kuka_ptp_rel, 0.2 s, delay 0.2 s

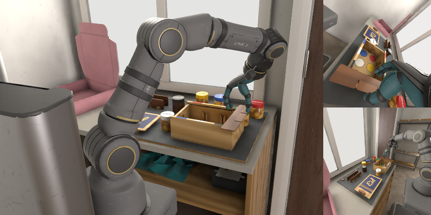R joints 32 25 -6 81 32 83 -109, 445 -186 123, -5 -11 -99, 42 90 -12, 56, tips 13 5 104, 20 73 105, 6 73 105. Torso joints 472. Base. Camera -398 -376 500, 81 43 -40, 45 -89 -6

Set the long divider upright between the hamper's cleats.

PTP_REL {A1 -2.05, A2 -1.76, A3 -1.38, A4 1.26, A5 -2.18, A6 -3.36, A7 8.49}
GRIP(55.4)
